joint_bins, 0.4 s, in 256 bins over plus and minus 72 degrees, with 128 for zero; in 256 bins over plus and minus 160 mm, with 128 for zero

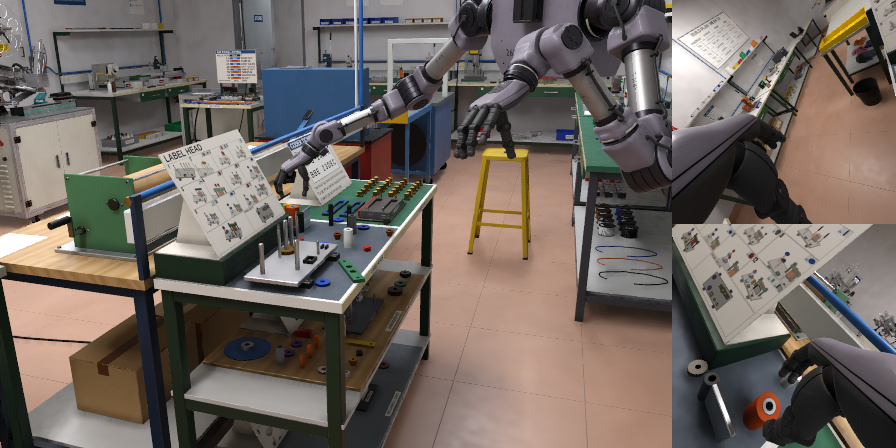R joints -4 51 62 59 -30 -5, 387 -705 909, 3 -1 -100, 94 -35 3, 58, tips 15 10 124, 24 83 126, 5 83 125, -11 40 66, -27 38 59. L joints 14 27 138 -160 104 -172, 438 231 1196, 13 16 -98, -99 11 -12, 96, tips 15 12 123, 26 -105 124, 5 -106 125, -16 -106 122, -40 -102 103. Torso joints 627. Base. Camera 1271 1083 1424, -48 -82 -30, -86 51 -2

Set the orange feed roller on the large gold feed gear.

132 127 122 133 128 119 154 128 128 128 128 128 128 128 128 128 128 128 128 128 128 128 128 128 128 128 128 128 255 128 128 128 128 128 128 128 128 128 128 128 128 128 128 128 128 128 128 128
